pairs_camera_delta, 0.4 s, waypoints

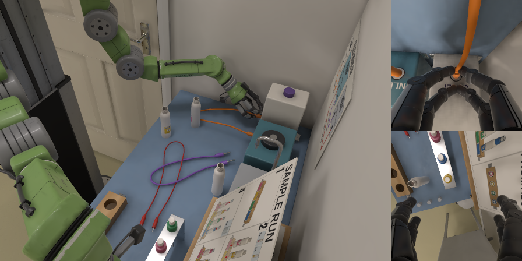R -139 295 529, 3 70 72, 80 42 -44, 126, tips 18 -74 147, 18 74 147, -18 74 147, -18 -74 147. L 244 -74 1205, 70 66 27, 36 -66 66, 4, tips 19 9 146, 18 -10 146, -18 -5 146, -18 6 147. Base. Camera 867, 3 -70 -71

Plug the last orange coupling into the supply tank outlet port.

R: position x=+3 y=+2 z=+0 rotation rx=+0.1 ry=-0.1 rz=+0.1 index index_x=+0 index_y=+0 index_z=+0 middle middle_x=+0 middle_y=+0 middle_z=+0 ring ring_x=+0 ring_y=+0 ring_z=+0 | L: position x=+5 y=+0 z=-2 rotation rx=-0.3 ry=+0.5 rz=-0.7 grip=-4 thumb thumb_x=+0 thumb_y=-7 thumb_z=-3 index index_x=+0 index_y=+8 index_z=-3 middle middle_x=+0 middle_y=+10 middle_z=-4 ring ring_x=+0 ring_y=-11 ring_z=-5 | base forward=+0 left=+0 turn_left=+0.0
